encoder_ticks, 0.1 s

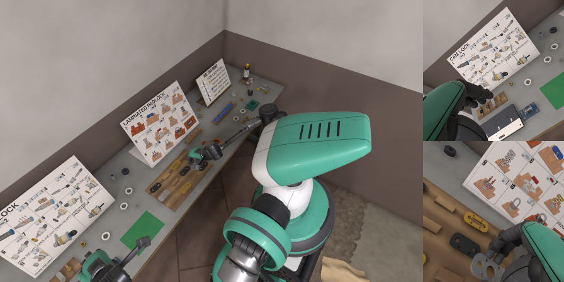R joints 73 39 -87 115 29 -81 83, 490 -65 78, 5 -1 -100, 100 -6 5, 27, tips 14 24 124, 24 66 125, 6 67 126, -10 42 56, -22 42 51. L joints -1 67 63 114 81 -111 3, 328 498 381, 0 0 -100, -100 0 0, 96, tips 15 12 123, 21 -106 124, 4 -106 125, -13 -107 122, -28 -104 102. Torso joints 253. Base. Camera 12 469 1127, 37 -52 -77, -82 -57 0
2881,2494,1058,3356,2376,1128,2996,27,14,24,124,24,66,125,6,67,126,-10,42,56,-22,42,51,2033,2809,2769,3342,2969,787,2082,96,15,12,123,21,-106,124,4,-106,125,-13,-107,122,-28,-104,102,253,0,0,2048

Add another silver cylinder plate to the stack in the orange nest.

2874,2604,1070,3392,2395,1192,2942,13,15,38,121,23,59,124,6,60,124,-11,43,56,-21,42,51,2033,2809,2769,3343,2969,787,2082,96,15,12,123,21,-106,124,4,-106,125,-13,-107,122,-28,-104,102,253,0,0,2048
